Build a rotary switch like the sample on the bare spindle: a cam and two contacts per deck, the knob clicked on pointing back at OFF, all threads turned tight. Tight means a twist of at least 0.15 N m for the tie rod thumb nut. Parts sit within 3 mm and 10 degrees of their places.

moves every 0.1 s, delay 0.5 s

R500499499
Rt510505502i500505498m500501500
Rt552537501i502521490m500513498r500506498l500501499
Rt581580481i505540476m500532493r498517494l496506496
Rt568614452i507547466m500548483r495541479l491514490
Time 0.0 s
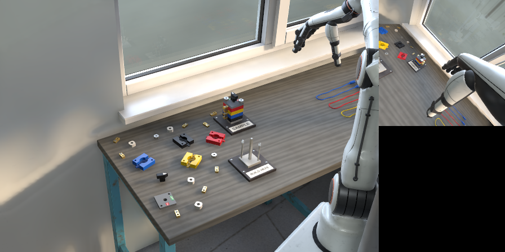C535 R609694633500600500426500567136t521485675i530648677m506649678r482650673l460647646e615644515

Rt511619434i506533473m501550472r494540477l485526478
Rt474584449m501526482r495532476l487523479
Rt474539476i501508492m500514487r498513488l492513486
Rt487509496i501505495m500502498
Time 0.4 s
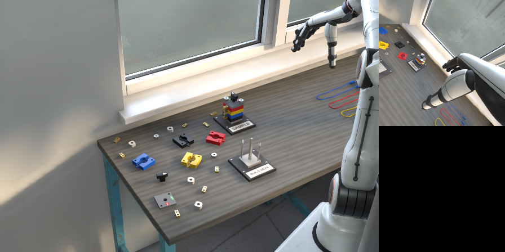C535 R609694633500600500426500567131t558506678i531659673m506658677r482654671l460646646e615644515

Rt494495510i502493506m500469521r501482514l499500500
Rt490483519i504480517m501386524r505414530l503465518
Rt479475523i503465524m501351468r509361488l516406508
Rt469475516i502476515m501392417r509382427l523390460
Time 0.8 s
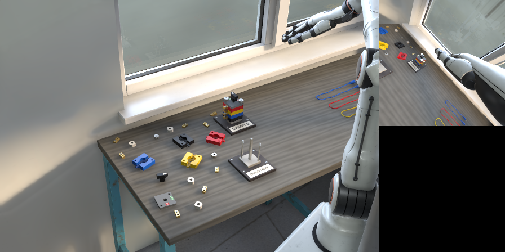C535 R609694633500600500426500567041t589641608i537696647m506711652r475701644l446669628e615644515

Ri500484508m501462425r505446415l516432431
Rt488493501i500490505l510483447
Rt498496501m500501492l504500484
Rt500497501m500501497r500501498l501501494
